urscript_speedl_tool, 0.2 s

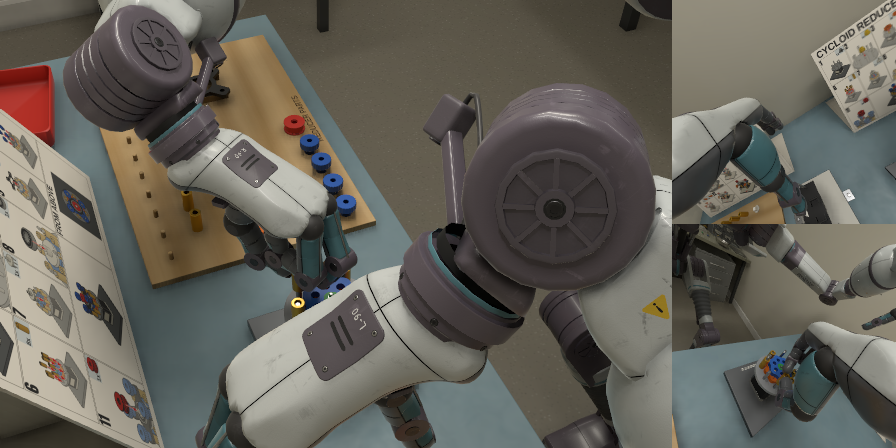R -31 629 539, 15 99 -9, 84 -17 -52, 0, tips 24 42 133, 27 71 135, 9 55 80. L -11 491 268, 0 100 0, 93 0 37, 119, tips 22 14 152, 30 -130 154, 6 -130 154. Camera 1538, 1 72 70, 100 -1 0

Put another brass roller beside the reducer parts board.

speedl(in_tool([0.000, 0.010, -0.062, 0.00, 0.00, 0.00]), a=5) # right
rq_move(255) # right
set_thumb([0.000, 0.000, 0.000]) # right
set_index([0.000, 0.000, 0.000]) # right
set_middle([0.000, 0.000, 0.000]) # right
speedl(in_tool([0.000, 0.000, 0.000, 0.00, 0.00, 0.00]), a=5) # left
rq_move(0) # left
set_thumb([0.000, 0.000, 0.000]) # left
set_index([0.000, 0.000, 0.000]) # left
set_middle([0.000, 0.000, 0.000]) # left
